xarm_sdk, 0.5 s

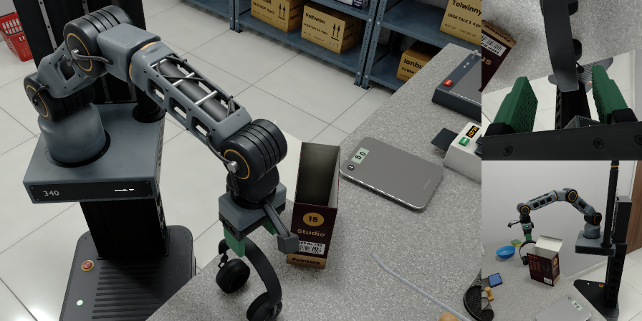R 469 399 1131, 1 0 -100, 59 -81 0, 60. Camera 937 351 1759, -72 4 -70, 6 100 0
arm.set_servo_cartesian([468.8, 398.5, 1130.9, 179.9, -0.3, 36.0])
arm.set_gripper_position(545)

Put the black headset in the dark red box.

arm.set_servo_cartesian([470.4, 395.6, 1118.9, 179.8, -0.4, 36.0])
arm.set_gripper_position(383)
